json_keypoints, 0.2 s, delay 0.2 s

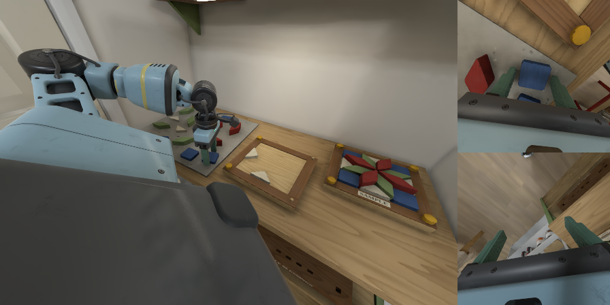R 411 -132 1062, 0 0 -100, 0 100 0, 110. L 278 502 847, 0 0 -100, -59 -81 0, 64. Base. Head 68 39. Camera 181 80 1203, 29 72 -63, 93 -37 0
{"right": {"points": [411.4, -131.9, 1181.7, 411.4, -196.9, 1061.7, 411.4, -66.9, 1061.7]}, "left": {"points": [278.0, 501.6, 966.6, 253.7, 467.9, 846.4, 303.3, 536.1, 846.8]}, "base": [0.0, 0.0, 0.000], "head": [1.190, 0.678]}

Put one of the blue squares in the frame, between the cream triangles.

{"right": {"points": [411.5, -131.9, 1181.6, 411.5, -196.8, 1061.6, 411.5, -66.8, 1061.6]}, "left": {"points": [277.9, 501.4, 965.8, 265.4, 483.9, 845.7, 291.5, 519.7, 845.9]}, "base": [0.1, 0.1, 0.000], "head": [1.188, 0.677]}
